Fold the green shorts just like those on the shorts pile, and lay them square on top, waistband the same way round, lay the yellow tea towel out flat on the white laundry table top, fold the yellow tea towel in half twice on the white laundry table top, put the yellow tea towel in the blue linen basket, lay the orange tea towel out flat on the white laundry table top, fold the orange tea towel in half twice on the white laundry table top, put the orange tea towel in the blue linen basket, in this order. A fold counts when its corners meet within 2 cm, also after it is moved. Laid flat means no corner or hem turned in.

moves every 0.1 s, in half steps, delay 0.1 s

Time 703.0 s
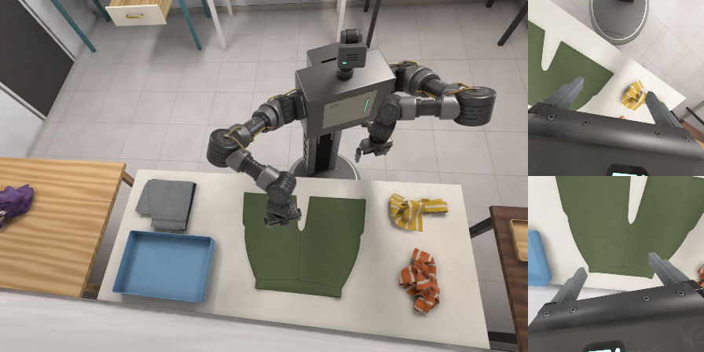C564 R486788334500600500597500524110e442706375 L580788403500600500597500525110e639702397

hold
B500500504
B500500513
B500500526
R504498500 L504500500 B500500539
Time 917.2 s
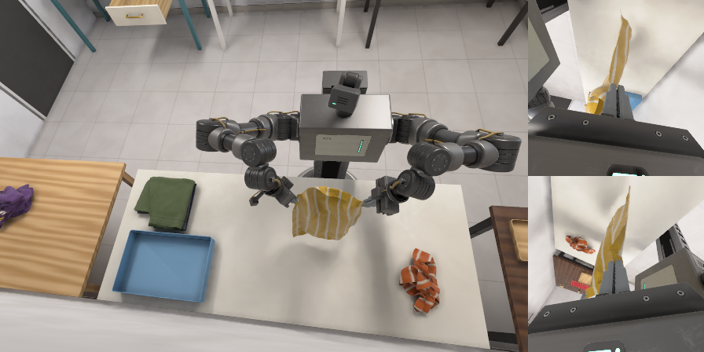C564 R501747344543590502445524580001e430706389 L561748338458590511487506401002e648705358

R532512541516502496500e492510497 L540516534512508501500
R528512541516504496500 L538516538512508501500
R527512546516504496500 L536516543514508503500
R525512550518504496500 L531516545514508503500
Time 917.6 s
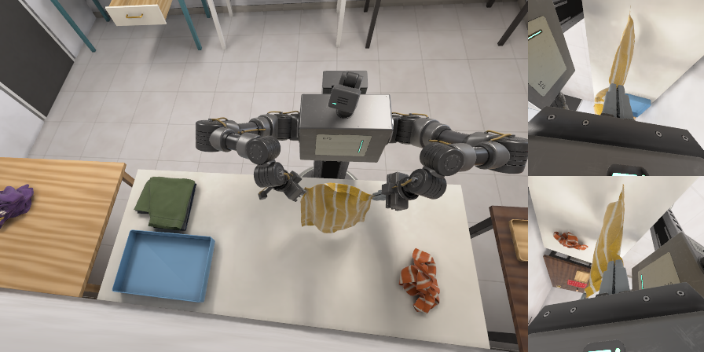C564 R507749353546588511447516583001e429709387 L569751346458588521482514403002e657711358

R519512552518502496500 L525518548514508501500
R512512555518500496500 L517518551516510500500
R506514556518498494500 L511518553516510500500
R506514556516494494500 L510518555516508500500
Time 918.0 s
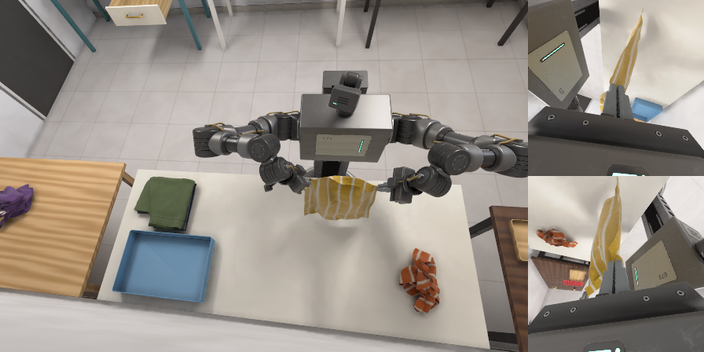C564 R511752364548585521449507585001e424715385 L574755356458585532475524406002e663717357

R506512556514492495500 L509518553514508501500
R505512554514492497500 L509520553514508503500
R505512554514492497500e480530498 L510520555514508503500
R505512552514492497500e482528498 L507518552514508501500
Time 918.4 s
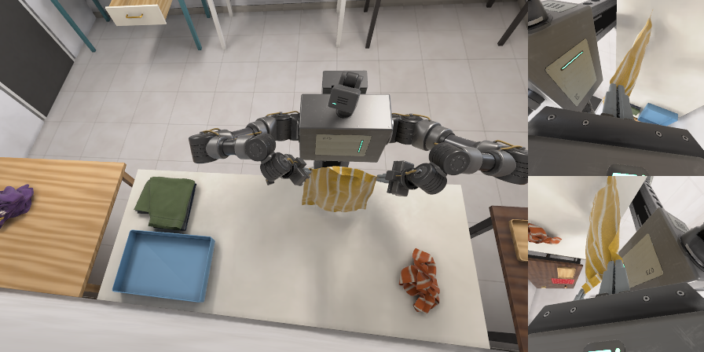C564 R512755375549581532444501583001e420722384 L576759367460581543470533410002e667725354

R502510544512494497500e484526498 L506514544512506501500
R499506530508496497500 L503510530508504501500
R500504516 L502506516
hold
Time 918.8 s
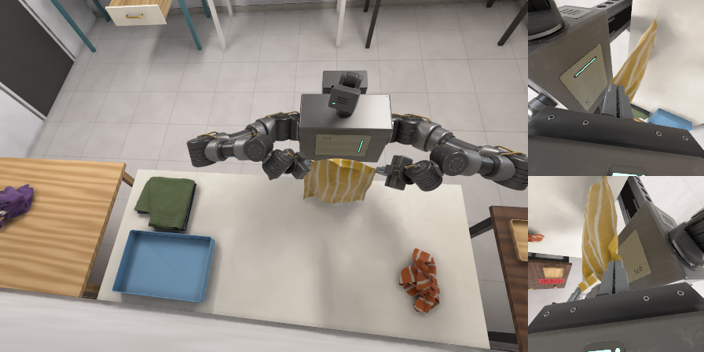C564 R513757383549578539441497581001e417726384 L577762375461577550467539414002e669730353

R500500500502500500500
L500500500
hold
hold
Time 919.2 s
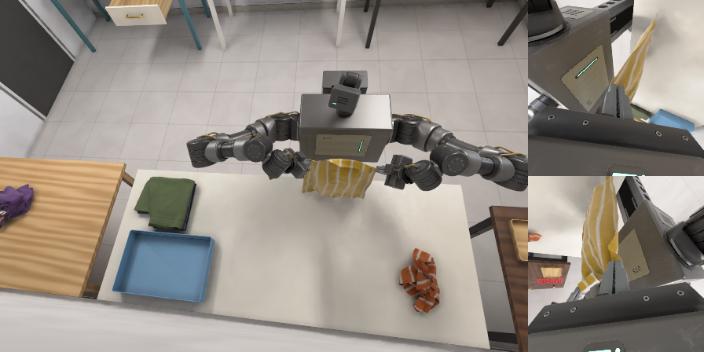C564 R513757384550577540441496581001e417726384 L577762376461577550467539414002e669730353

hold
L498500500
hold
L500500500502500500500
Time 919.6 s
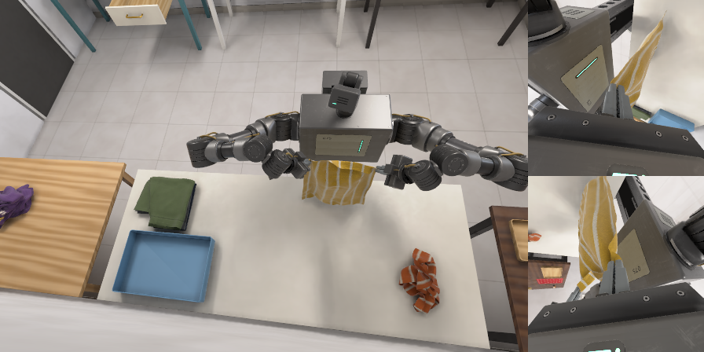C564 R513757384550577540441496581001e417726384 L577762376461577550467539414002e669730353

L500500500
hold
hold
hold
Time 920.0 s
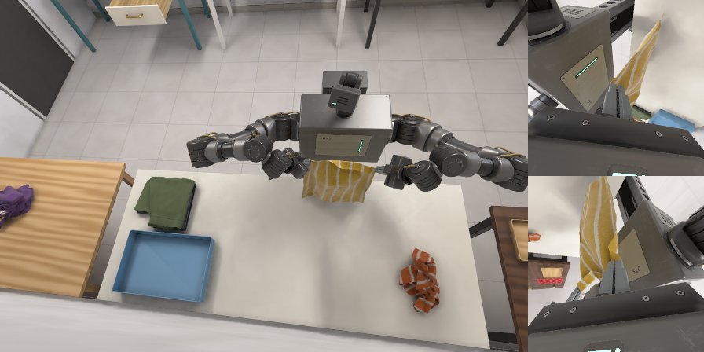C564 R513757384550577540441496581001e417726384 L577762375461577550467539414002e669730353

hold
hold
hold
hold
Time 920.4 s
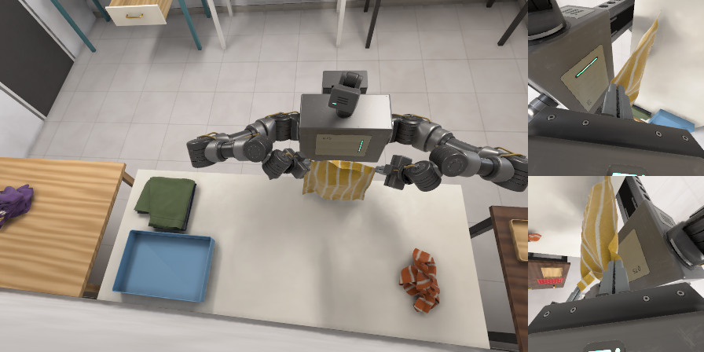C564 R513757384550577540441496581001e417726384 L577762375461577550467539414002e669730353

hold
hold
hold
hold
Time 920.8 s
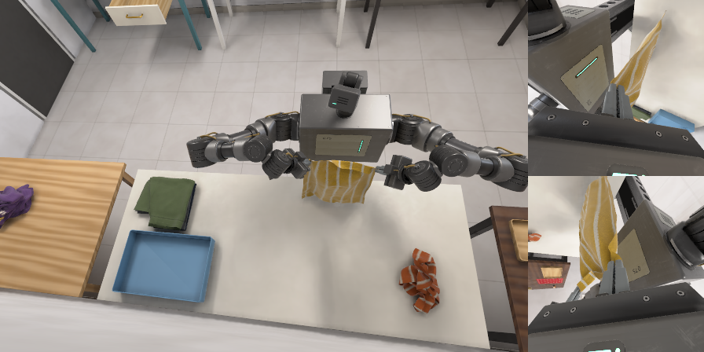C564 R513757384550577540441496581001e417726384 L577762376461577550467539414002e669730353

hold
hold
hold
hold
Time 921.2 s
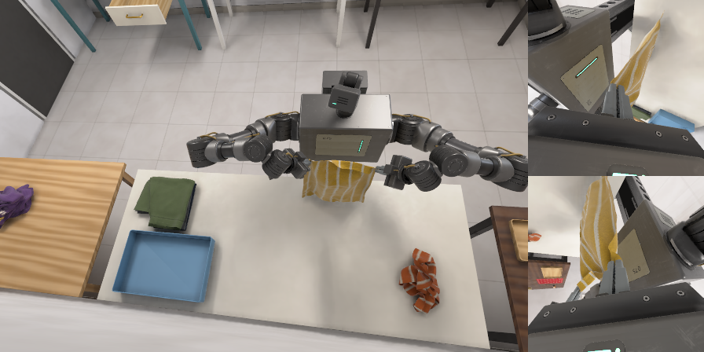C564 R513757384550577540441496581001e417726384 L577762376461577550467539414002e669730353

hold
hold
hold
hold
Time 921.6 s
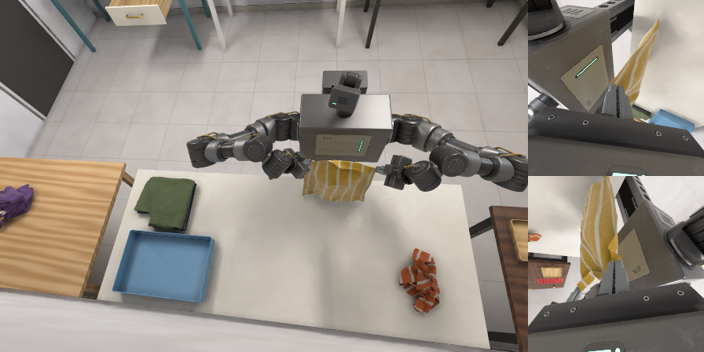C564 R513757384550577540441496581001e417726384 L577762376461577550467539414002e669730353

hold
hold
hold
hold
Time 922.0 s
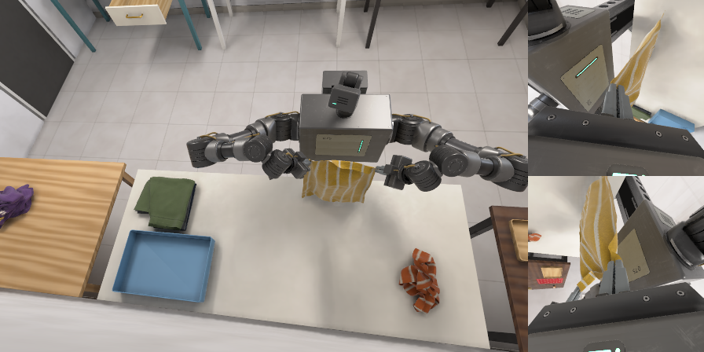C564 R513757384550577540441496581001e417726384 L577762376461577550467539414002e669730353

R501510490498500500500 L499510490498500500500
R500520480496502502500 L498520480496500498500
R497532466496502504500 L499532466496498496500
R495540454494504505500 L496538456494496497500
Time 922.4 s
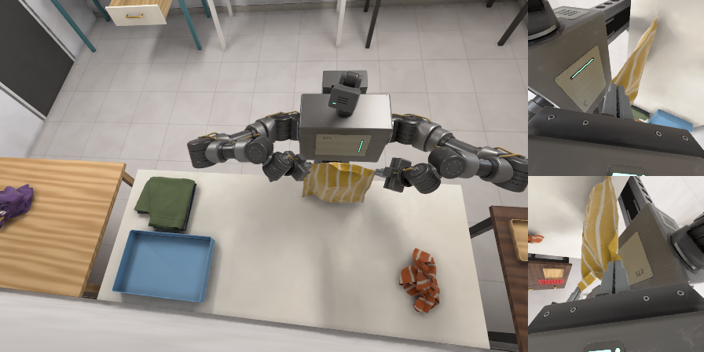C564 R512760380549579538442497581001e418726383 L577766372462579549468538413002e668730352

R495542448492504505500 L495540450493496495500
R493538446493504507500 L495536450491496495500
R493536446493504509500 L493534450489496495500
R495536446493504509500 L493536450489496495500
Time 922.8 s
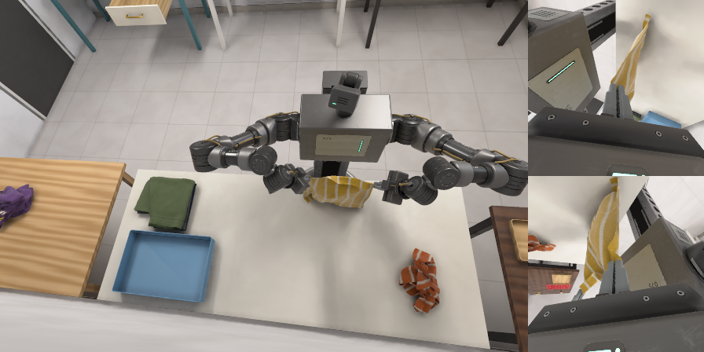C564 R511769368546582533444498583001e422726379 L575774361463582543471534410002e664730349

R495540448491504509500e519490486 L495538452491496495500
R495542448491504507500 L495540452491496495500
R495542450493504507500 L495540454491496495500
R493544452493504507500 L493540454491496495500
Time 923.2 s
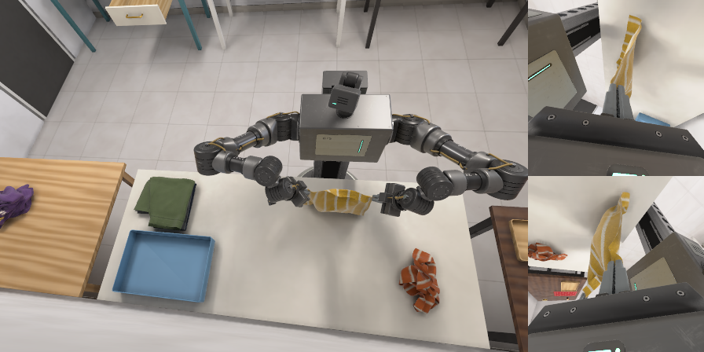C564 R510778358543586527446500584001e426725375 L574782351465586537475530408002e660731346

R493544452493504507500 L494542456491496495500
R495546452493504507500 L496542456489496495500
R495546452493504507500 L496542456489496495500
R495544452493504507500 L493542454491496495500e481504488
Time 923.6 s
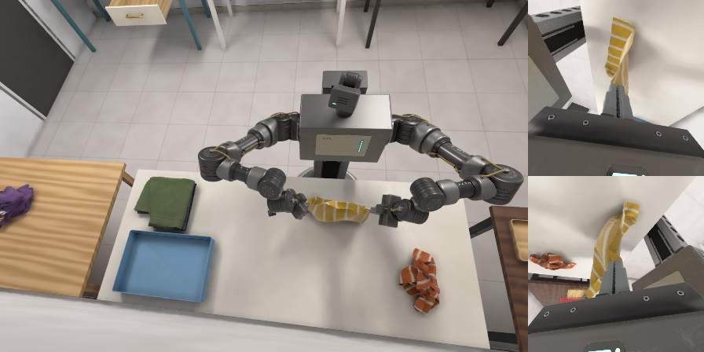C564 R509787347539589522448502586001e429727370 L573791342467589531478524405002e656733343

R493544452493504507500 L493542454492498497500
R493544450492504505500 L493542454492498497500
R495546452492504505500 L495542454492496497500
R495546452493502507500 L495544454491496495500
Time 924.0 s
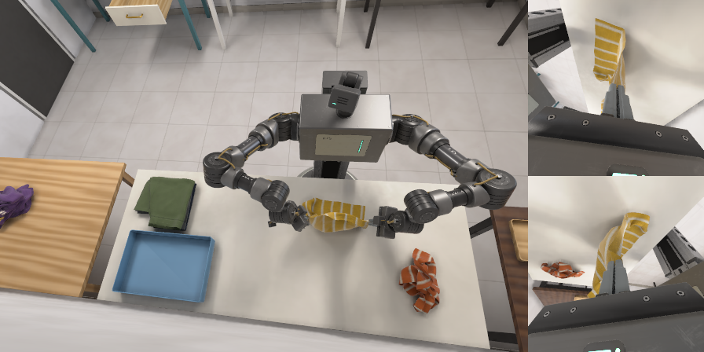C564 R507797337536592517450504587001e432731366 L572800332469592525481520404002e651735340

R495544454493502507500e520508480 L495544454491498495500
R493544454493504507500 L493542454492498497500
R495544452492504505500 L494542456490496497500
R495544452492502505500 L494544456490496497500
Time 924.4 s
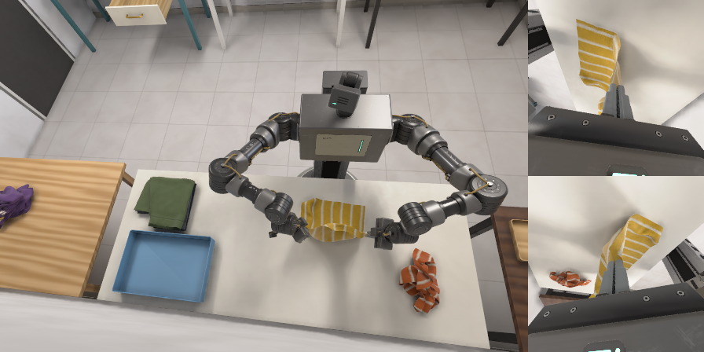C564 R506806327532594512452506587001e437733361 L571809322471594519483515403002e646739337

R493546452492502505500 L495544454492498497500
R493544454492504505500 L495542454492498497500
R493546454492504505500 L495544454492498497500
R495544454490502505500 L494544456492498497500
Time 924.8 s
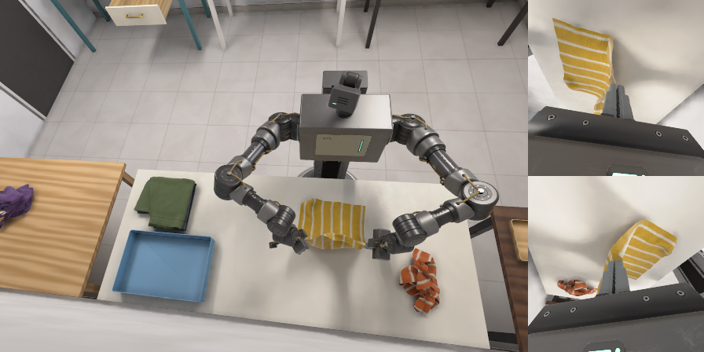C564 R505816317529595506453508588001e441738357 L569818313473595514485510402002e642743334

R495546452490502505500 L495544454490496497500
R495546452492502505500 L496544456490496497500
R495544454492502505500 L496542456492498499500e477518490
R495544454492502505500 L494544456492498499500e475516490
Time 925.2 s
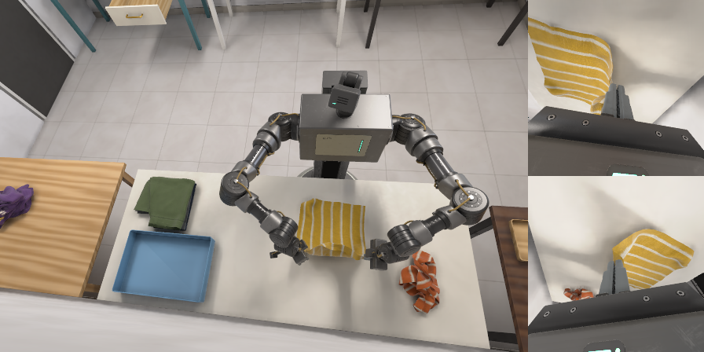C564 R504826307526597501453512588001e446743352 L568828303475597508487504401002e637748331

R493546454492504505500 L493542454490498497500
R493544454492504505500 L493542454490498497500
R493546454492502505500 L496544456492498497500
R495544452492502503500 L496544456492498499500
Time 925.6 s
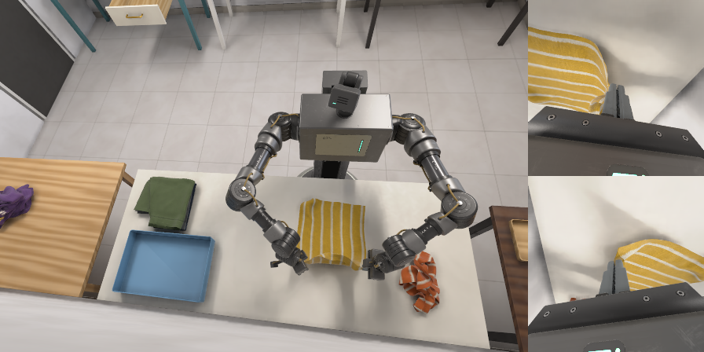C564 R503835298523597496455514588001e451749348 L567837294477597501488498401002e630752329

R495544454492502505500 L496544456492498499500
R496546456492502505500e531526485 L494542456492498497500
R495546454492502505500e535528484 L494544458492498497500
R493546454492502503500e531530487 L494544458492498497500
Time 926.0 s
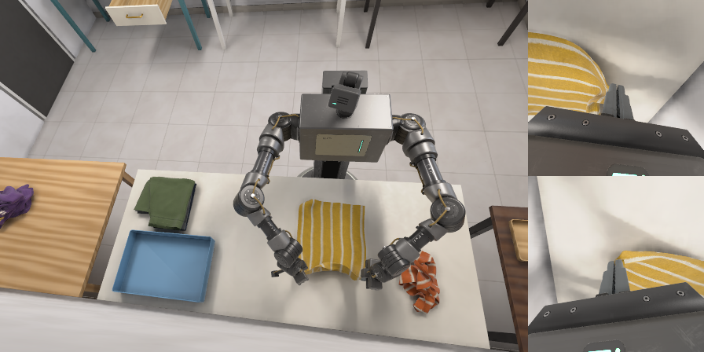C564 R501845288519598491455517588001e458756345 L566846285479598496489494401002e624759328

R495544454492502505500 L496544456492498497500
R495546454492502505500 L496542456492498497500
R495542452492502505500 L495540454492498499500
R493542452492502505500 L495538454492498499500
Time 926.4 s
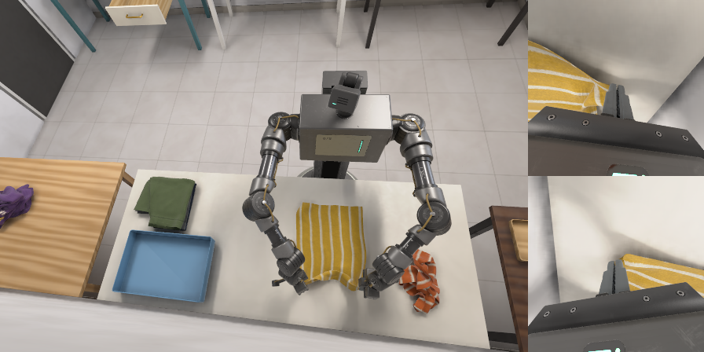C564 R501854279517598487455520587001e464761343 L565854277480598491490489401002e618764327

R495540448492502503500 L493538452492498499500
R493536450494502501500 L493534452492500499500
R494528456494500501500 L494526460494500501500
R497520468 L495518470
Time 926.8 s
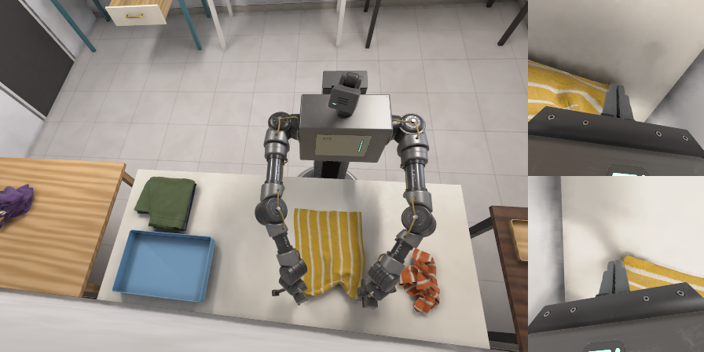C564 R499862268515597482456523587001e478773340 L564863266481597487490484402002e605773327

R500510484 L498506484496498500500
R500502496498502500500
hold
hold
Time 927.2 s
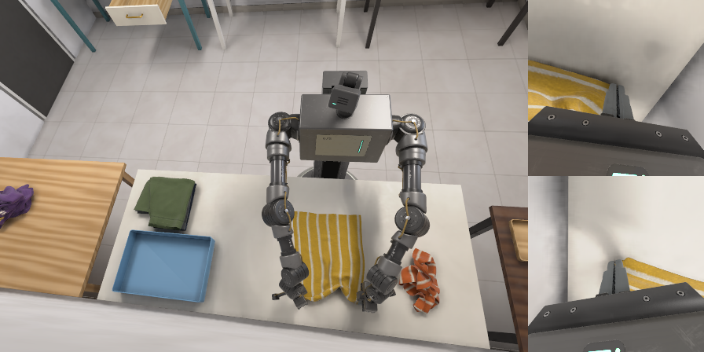C564 R499864266515597481456524587001e481776340 L563864264481597485491483402002e603775328

R500500500
R500500500500498500500
R498498500498492502500
R496496502498486504500 L500498500500500498500
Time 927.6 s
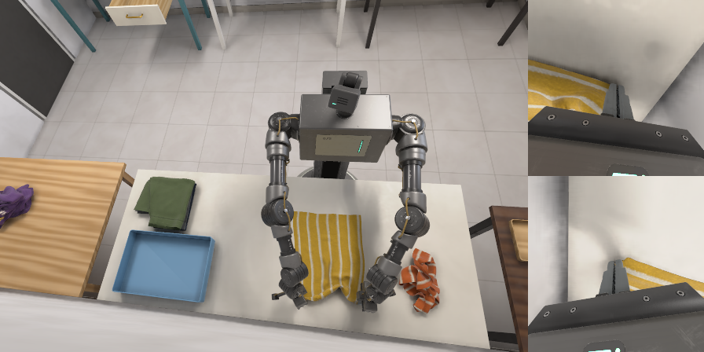C564 R499864266515597481454524585001e480775340 L563864264481597485491483402002e603775328

R490494505497476508500 L500496502500500496500
R488494505497468510500 L500494502500500496500
R488492503495464511500e494494499 L502496502502500496500
R490494503497464510500e500498500 L502496502502500496500
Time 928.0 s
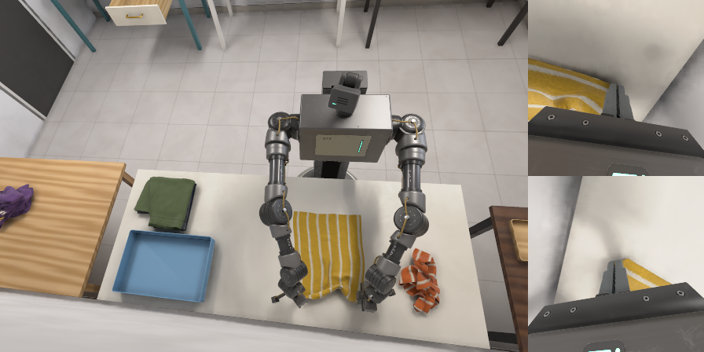C564 R497862267512597481436522573001e479773340 L564863264483597485491484402002e601774328

R488496505497464510500e498500500 L502498502499500494500
R488496503495464513500e496498500 L500498500499500494500
R490498503495464511500e494498501 L500498500
R490500503497464510500e498498502 L500500502502500496500
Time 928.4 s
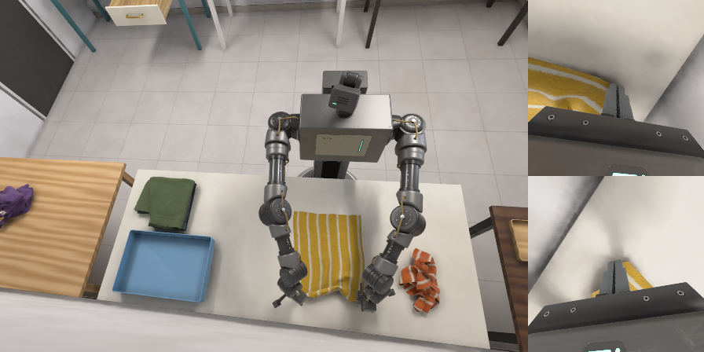C564 R494862267509598481417518553001e479773340 L564862264487598485490484402002e598774329

R488498501497464510500e498498500
R490500501497464510500 L502500500500500496500
R490502501499464510500 L500500498500500496500
R492502501499464510500e508504501 L500502498
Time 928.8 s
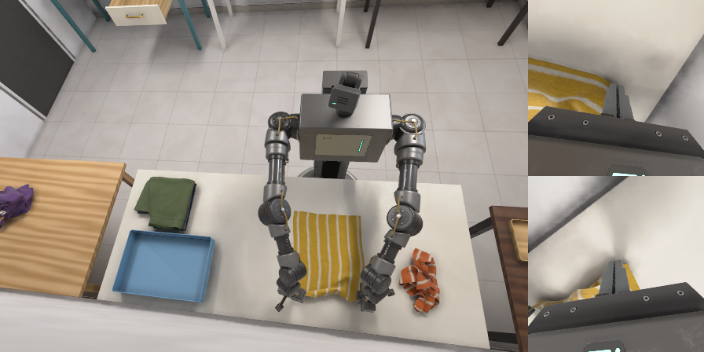C564 R492862268507598482405512529001e479773340 L564862264490598486490485402002e595775329

R492504501497462510500e502508500 L500504498502500496500
R490506501497464510500 L502506498
R490506501499464510500 L500506498500502496500
R492506499499466510500e510506499 L502504496
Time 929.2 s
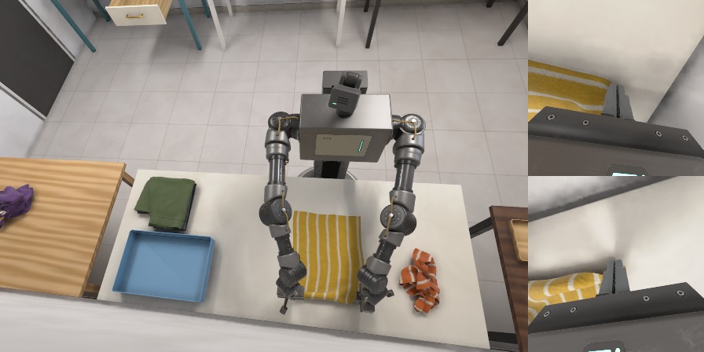C564 R490863268505598482400505503001e479773340 L564864264492599487489486402002e591777330

R496506498499470508500e510512501 L500504498500500498500
R496506500499478506500 L502504498
L500502498500500498500
R496502500500496502500
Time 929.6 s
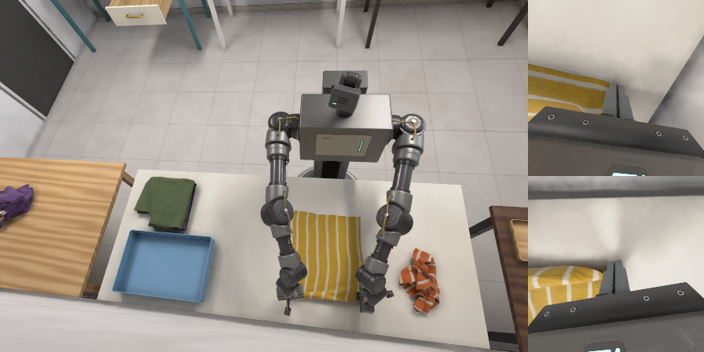C564 R489864268503598482401501487001e480775340 L564864263493599487489486402002e589779331

hold
hold
hold
hold
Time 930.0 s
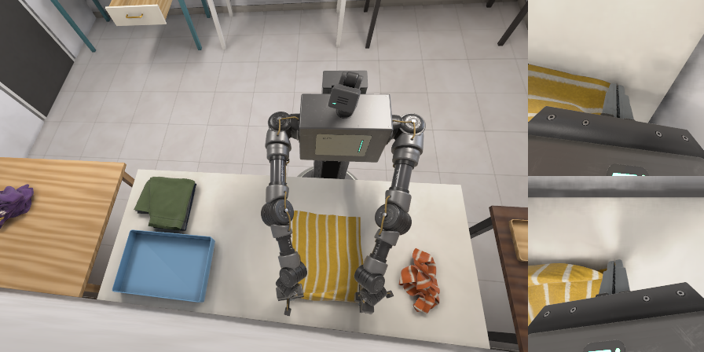C564 R489864267503598482401500486001e481775340 L564864263493599487488486402002e588779332

hold
L502500500
hold
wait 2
R500498500500500500510 L500500500500500500510
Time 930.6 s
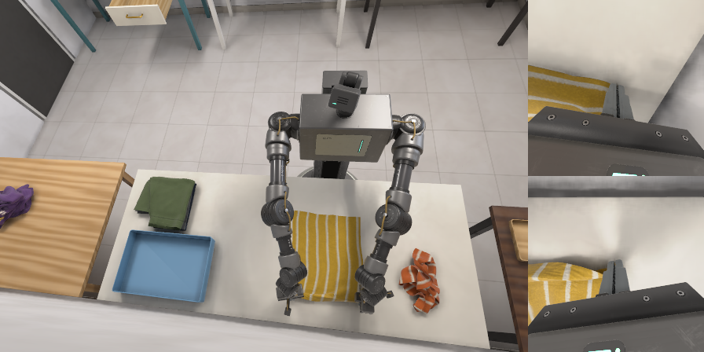C564 R489864267503598482401500486001e481775340 L564864263493599487488486402002e588779331

R500500500500500500505 L500500500500500500505
R502500500500500500509 L500500500500500500507
R502502502
R502502500500500500515 L500502500500500500514
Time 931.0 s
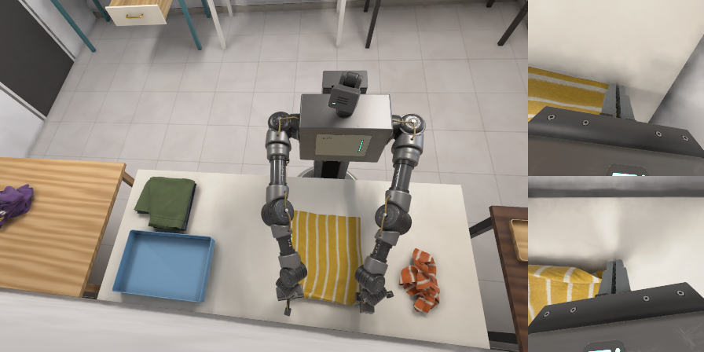C564 R489864267503598482401501486005e481775340 L564864263493599487488486402006e588779332

hold
R502502500500500500504 L498502502500500500504
hold
L500500500
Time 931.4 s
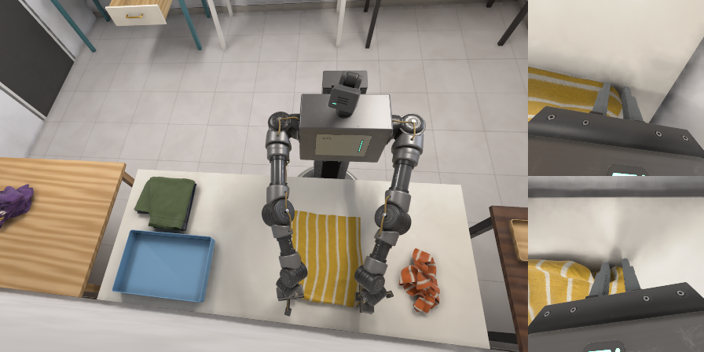C564 R490865267503598482401501487022e482776340 L564865263493599487488486402022e588779332

hold
hold
R500488502500500500504 L500488500500500500504
R498474502500500500513 L502474502500500500513
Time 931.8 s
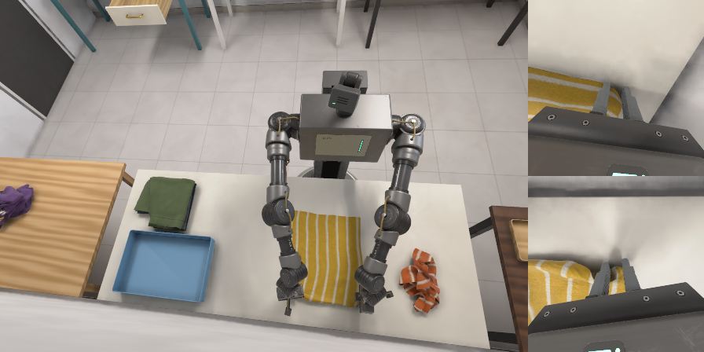C564 R490864267503598482401501486026e481775340 L564864263493599487488486402026e588779332

R494456505 L506456503
R491448509 L509448507500502500500
R489448513499510494500 L511448509498510502500
R486454519501522488505 L513456513496518504505
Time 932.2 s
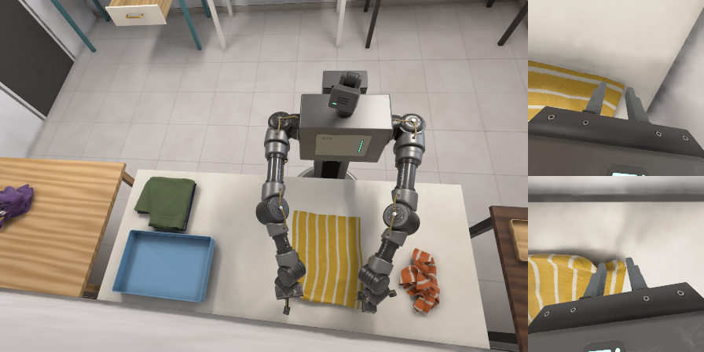C564 R488854269504598482401502489035e474766340 L566855264492599486486485402035e597769329

R483458528503528486500 L518458518496522504500
R481462534503528486500 L520460524496522504500
R480466542503528488500 L523464530497522506500e582450500
R478470546501526488504 L523470532497520506504e575462503
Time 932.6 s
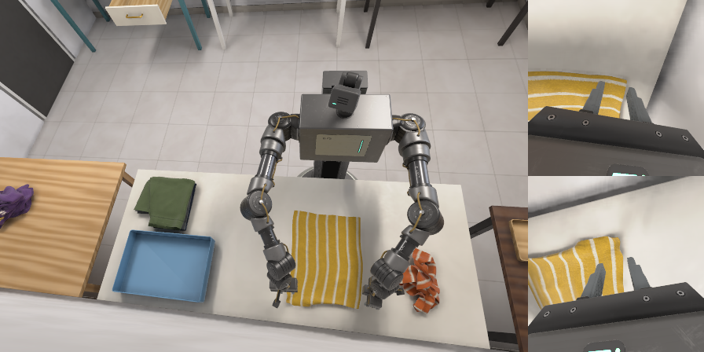C564 R484846276510598482401512510040e457759344 L570846268487598485471481406040e614758327

R479476550501524488500 L526476536498518504500e573470507
R479480548501524488500 L526482536498518504500
R482488540503518492500 L519488528498514504500
R487494529503512494500 L514492519498510502500
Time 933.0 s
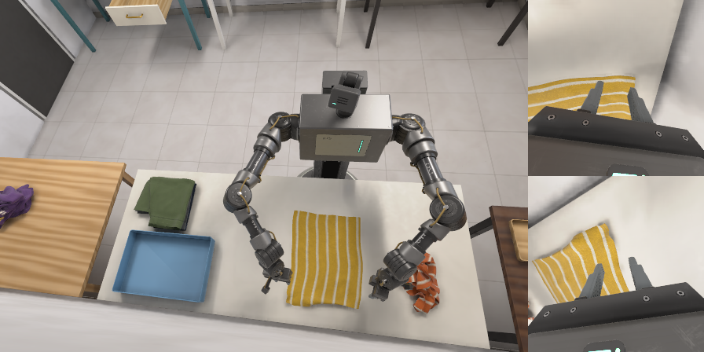C564 R480842286514597480405519526044e442757351 L575842275482597485460478411044e628753329

R494498517502506496500 L509498511
hold
hold
L500500500
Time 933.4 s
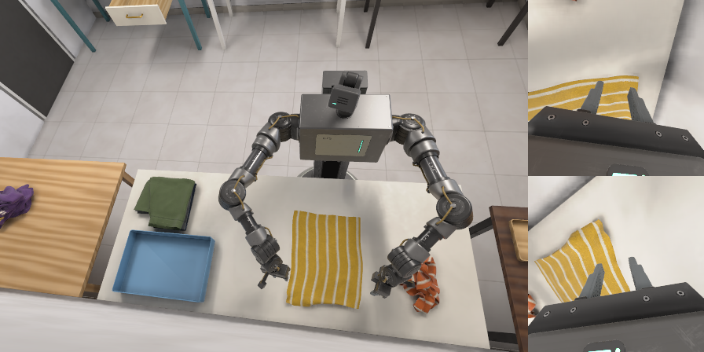C564 R479842288515597480406521528044e439757353 L576842277481597485458478412044e630753329

R502500504 L500500504500502500500
R504498516502498502500 L499498514500508500500
R507496531 L497496530500516498500
R515494553504498502500 L495494551502526496500
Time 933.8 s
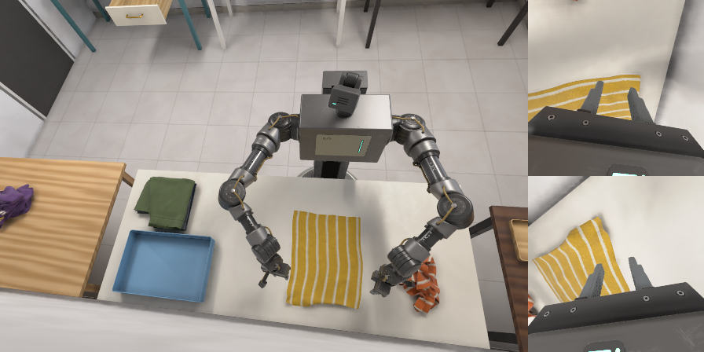C564 R480842291515597481406520528044e438757354 L576842280481597486453478414044e631752329

R519496570506496503500 L493494567501532494500
R520496576508494503500 L493494575501536494500
R522496576508494503500 L494496577501536494500e509474507
R520496576508494503500 L493496575501536494500
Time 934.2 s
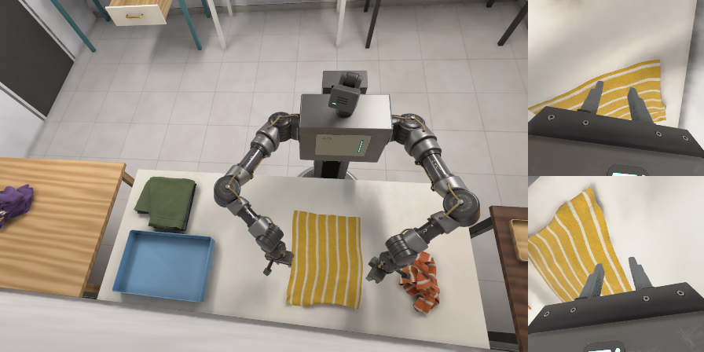C564 R484841306513598486405516525044e434755357 L574841294483598491433481428044e635747331

R520498576508494503500 L493498575503536492500
R520498576508496503500 L496498577503536492500
R522500578508496503500 L494498579501538494500
R524500580508494503500 L494498579501538494500
